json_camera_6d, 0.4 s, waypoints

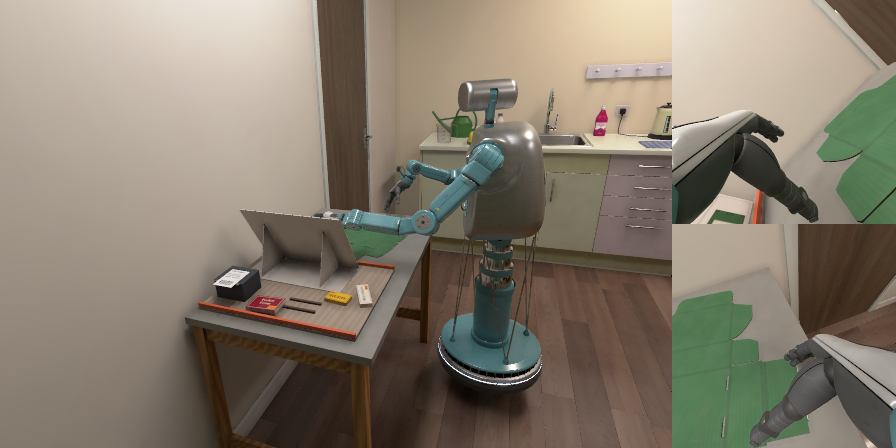R 287 -96 2084, -29 89 -35, -39 22 89, 96, tips 15 -12 123, 21 106 124, 4 106 125. L -52 28 1807, -39 63 67, 63 71 -30, 96, tips 15 12 123, 21 -106 124, 4 -106 125. Base. Camera 771, -6 -93 -37
{"right": {"position": [0.287, -0.096, 2.084], "rotation": [-0.874, -0.392, -0.288, -0.393, 0.220, 0.893], "gripper": 0.096, "thumb": [0.015, -0.012, 0.123], "index": [0.021, 0.106, 0.124], "middle": [0.004, 0.106, 0.125]}, "left": {"position": [-0.052, 0.028, 1.807], "rotation": [0.666, -0.308, 0.679, 0.635, 0.712, -0.300], "gripper": 0.096, "thumb": [0.015, 0.012, 0.123], "index": [0.021, -0.106, 0.124], "middle": [0.004, -0.106, 0.125]}, "base": [0.000, 0.000, 0.000]}

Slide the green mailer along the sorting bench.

{"right": {"position": [0.197, -0.099, 2.055], "rotation": [-0.892, -0.441, -0.101, -0.166, 0.111, 0.980], "gripper": 0.096, "thumb": [0.015, -0.012, 0.123], "index": [0.021, 0.106, 0.124], "middle": [0.004, 0.106, 0.125]}, "left": {"position": [-0.051, 0.028, 1.807], "rotation": [0.667, -0.308, 0.679, 0.634, 0.713, -0.300], "gripper": 0.096, "thumb": [0.015, 0.012, 0.123], "index": [0.021, -0.106, 0.124], "middle": [0.004, -0.106, 0.125]}, "base": [0.000, 0.000, 0.000]}
